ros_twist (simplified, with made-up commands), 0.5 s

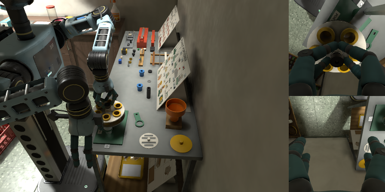R 404 -401 1147, 0 0 -100, 0 100 0, 112, tips 19 -66 131, 19 66 131, -19 66 131, -19 -66 131. L 371 -88 1033, 0 1 -100, 81 59 0, 0, tips 19 9 128, 19 -4 126, -19 -20 131, -19 20 131. Base. Camera 588 -749 1631, -5 77 -64, 100 6 0

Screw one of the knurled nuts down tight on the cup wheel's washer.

right_twist: {linear: {x: 0.000, y: 0.000, z: 0.000}, angular: {x: 0.00, y: 0.00, z: 0.00}}
right_gripper: {position: 0.112}
right_thumb: {thumb_x: 0.000, thumb_y: 0.000, thumb_z: 0.000}
right_index: {index_x: 0.000, index_y: 0.000, index_z: 0.000}
right_middle: {middle_x: 0.000, middle_y: 0.000, middle_z: 0.000}
right_ring: {ring_x: 0.000, ring_y: 0.000, ring_z: 0.000}
left_twist: {linear: {x: 0.028, y: 0.006, z: -0.001}, angular: {x: 0.00, y: 0.01, z: -1.59}}
left_gripper: {position: 0.000}
left_thumb: {thumb_x: 0.000, thumb_y: -0.010, thumb_z: -0.004}
left_index: {index_x: 0.000, index_y: 0.015, index_z: -0.007}
left_middle: {middle_x: 0.000, middle_y: 0.013, middle_z: -0.006}
left_ring: {ring_x: 0.000, ring_y: -0.015, ring_z: -0.008}
cmd_vel: {linear: {x: 0.000, y: 0.000}, angular: {z: 0.000}}
